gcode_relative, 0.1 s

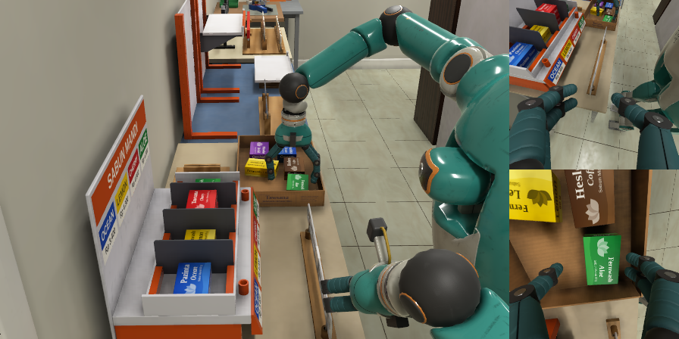R 361 -448 51, -1 1 -100, -100 10 1, 92, tips 0 -55 146, 12 54 147, -12 53 147. L 319 166 203, 13 -74 -66, -98 -17 1, 49, tips 0 34 146, 12 -33 147, -12 -33 147. Base. Camera 462 712 683, 0 -88 -47, -100 1 -1

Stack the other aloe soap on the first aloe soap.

T1 G91 G1 X-0.6 Y-0.1 Z-4.4 A0.0 B0.0 C0.0 S70.4
T1 M100 (thumb) 0.0 4.9 0.0
T1 M100 (index) 0.0 -7.9 0.0
T1 M100 (middle) 0.0 -7.9 0.0
T2 G91 G1 X0.0 Y0.0 Z0.0 A0.0 B0.0 C0.0 S49.8
